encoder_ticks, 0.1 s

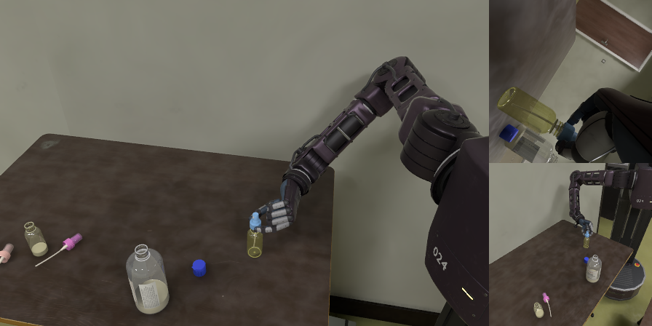R joints 99 114 -144 118 12 37 -45, 323 -309 93, 97 9 -20, -9 100 2, 9, tips 12 25 104, 13 56 105, 5 38 53, -9 36 47, -18 35 43. Torso joints 589. Camera 495 290 731, -19 -77 -61, -97 24 0
3176,3348,410,3392,2186,2473,1539,9,12,25,104,13,56,105,5,38,53,-9,36,47,-18,35,43,589

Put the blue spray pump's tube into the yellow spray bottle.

3183,3347,402,3388,2184,2469,1529,0,13,35,101,14,45,102,5,38,53,-9,36,47,-18,35,43,589
